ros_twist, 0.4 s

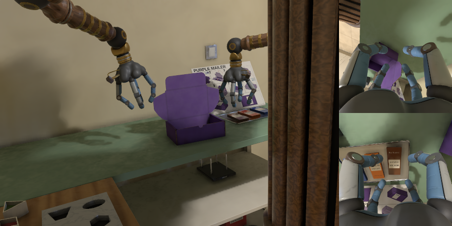R 784 -217 952, -1 0 -100, 67 74 -1, 98, tips 0 -59 179, 59 0 179, 0 59 179, -59 0 179. L 656 309 1048, 0 -24 -97, 16 96 -24, 65, tips 0 42 179, 42 0 179, 0 -42 179, -42 0 178. Base. Camera -524 498 1299, 94 -25 -25, -28 -96 -9

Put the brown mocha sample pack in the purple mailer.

right_twist: {linear: {x: 0.017, y: -0.008, z: -0.011}, angular: {x: 0.00, y: 0.00, z: 0.00}}
right_gripper: {position: 0.099}
right_thumb: {thumb_x: 0.000, thumb_y: 0.000, thumb_z: 0.000}
right_index: {index_x: 0.000, index_y: 0.000, index_z: 0.000}
right_middle: {middle_x: 0.000, middle_y: 0.000, middle_z: 0.000}
right_ring: {ring_x: 0.000, ring_y: 0.000, ring_z: 0.000}
left_twist: {linear: {x: 0.000, y: 0.000, z: 0.000}, angular: {x: 0.00, y: 0.00, z: 0.00}}
left_gripper: {position: 0.065}
left_thumb: {thumb_x: 0.000, thumb_y: 0.000, thumb_z: 0.000}
left_index: {index_x: 0.000, index_y: 0.000, index_z: 0.000}
left_middle: {middle_x: 0.000, middle_y: 0.000, middle_z: 0.000}
left_ring: {ring_x: 0.000, ring_y: 0.000, ring_z: 0.000}
cmd_vel: {linear: {x: 0.000, y: 0.000}, angular: {z: 0.000}}
